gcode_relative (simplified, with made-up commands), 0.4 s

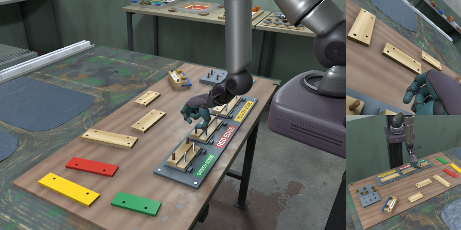R 410 75 52, 10 -1 -99, 99 -1 10, 10, tips 18 29 108, 18 64 107, 6 43 74, -10 40 66, -21 39 59. Base. Camera -96 808 602, 55 -67 -50, -77 -64 1

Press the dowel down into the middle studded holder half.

G91 G1 X-7.5 Y-3.3 Z1.8 A0.0 B0.0 C0.0 S8.3
M100 (thumb) -0.4 1.3 -1.2
